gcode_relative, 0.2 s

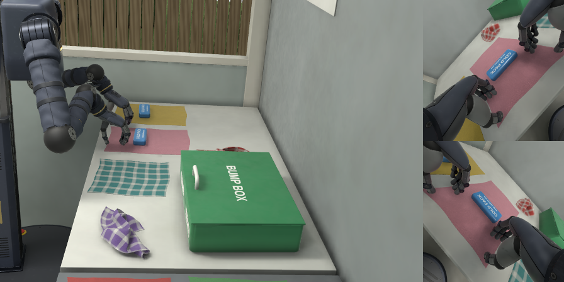R 314 -94 32, 0 0 -100, 99 14 0, 39, tips 15 20 124, 21 74 125, 4 74 125, -13 75 121, -27 77 109. L 342 87 32, 0 0 -100, -91 41 0, 40, tips 15 -20 124, 21 -74 125, 4 -74 125, -12 -75 121, -27 -77 110. Base. Camera 187 -1924 832, 25 89 -39, 97 -23 8

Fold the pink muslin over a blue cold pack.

T1 G91 G1 X-0.7 Y-0.1 Z-1.6 A0.0 B0.0 C0.0 S39.2
T2 G91 G1 X-0.3 Y0.1 Z-1.5 A0.0 B0.0 C0.0 S40.0
